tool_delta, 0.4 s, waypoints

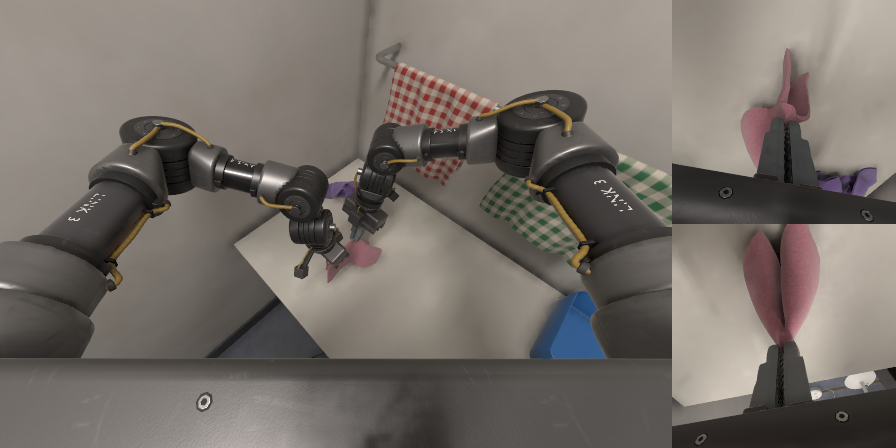R 56 610 369, -18 97 -18, 69 0 -72, 3. L -8 610 308, 19 96 18, -70 0 72, 3. Base. Head 0 56. Camera 759, 0 83 56, 100 0 0

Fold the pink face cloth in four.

R468500549500500500498 L554499525500500500498 B500500500
